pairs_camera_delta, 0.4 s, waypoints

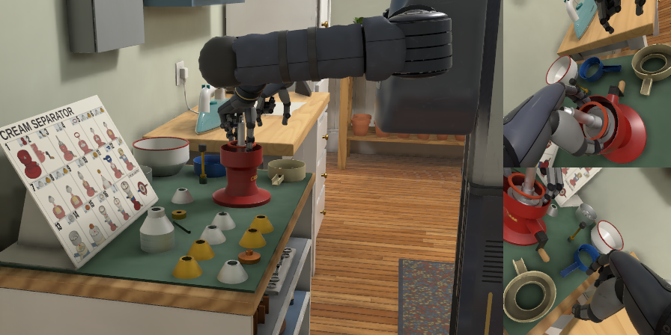R 59 -132 1783, 0 96 28, -98 7 -21, 37, tips 15 11 125, 15 83 126, 7 43 74, -10 40 66, -21 39 60. L -24 -64 1556, 0 96 27, 46 24 -86, 66, tips 15 -7 124, 24 -88 125, 7 -88 125, -10 -43 55, -22 -42 50. Base. Camera 517, 0 -96 -27

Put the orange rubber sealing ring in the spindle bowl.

R: position x=+0 y=+0 z=+0 grip=-1 thumb thumb_x=+0 thumb_y=+0 thumb_z=+0 index index_x=+0 index_y=+0 index_z=+0 middle middle_x=+0 middle_y=+0 middle_z=-1 ring ring_x=+0 ring_y=+0 ring_z=+0 little little_x=+0 little_y=+0 little_z=+0 | L: position x=+0 y=+6 z=+2 rotation rx=+0.0 ry=+0.0 rz=+0.1 grip=-15 thumb thumb_x=+1 thumb_y=-12 thumb_z=+0 index index_x=-1 index_y=+6 index_z=+0 middle middle_x=+0 middle_y=+6 middle_z=-1 ring ring_x=+0 ring_y=+1 ring_z=+0 little little_x=+0 little_y=+0 little_z=+0 | base forward=+0 left=+0 turn_left=+0.0
